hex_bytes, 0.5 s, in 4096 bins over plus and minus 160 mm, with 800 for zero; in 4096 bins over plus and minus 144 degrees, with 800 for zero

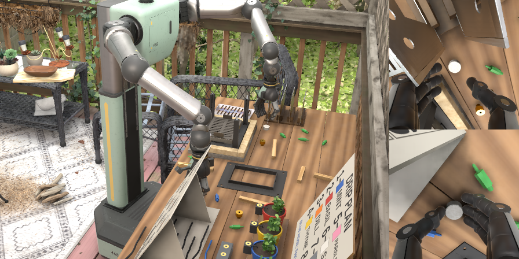R 34 1095 1553, 0 100 0, -48 0 88, 27, tips 0 -23 145, 23 21 146, 0 22 147, -23 23 147. L 353 1038 2094, -1 100 0, 69 0 -72, 41, tips 0 30 145, 23 -29 147, 0 -29 147, -23 -29 147. Base. Camera 1113, 1 47 88, 100 -2 0

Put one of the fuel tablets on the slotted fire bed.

7DA82C74C800800800EE18008278088007D78028007D57FC8007DC806800800800800800800ABA800800800800800800800800800800800800800800800
